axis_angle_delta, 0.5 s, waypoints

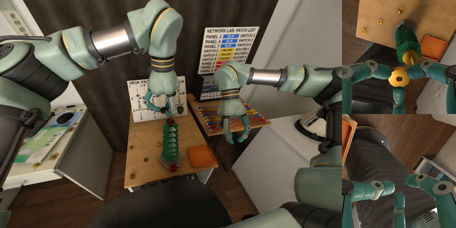R 306 -314 261, -59 1 -80, -80 3 59, 22, tips 0 -16 133, 18 10 147, -18 11 146. L 414 -75 356, 0 1 -100, 72 -70 -1, 25, tips 0 21 132, 18 -10 132, -18 -10 132. Base. Camera 107 -22 614, 73 -18 -66, -24 -97 0

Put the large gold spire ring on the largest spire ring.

right position: 0.0 0.0 0.0; gripper: 2.2; thumb: 0.0 0.0 0.0; index: 0.0 0.0 0.1; middle: 0.0 -0.1 0.0
left position: 0.6 -2.4 -1.1; rotation: -0.04 -0.04 -1.00 1.4; gripper: 1.1; thumb: 0.0 -0.2 -0.1; index: -0.4 0.2 -0.2; middle: 0.4 0.2 -0.2
base: 0.0 0.0 0.0
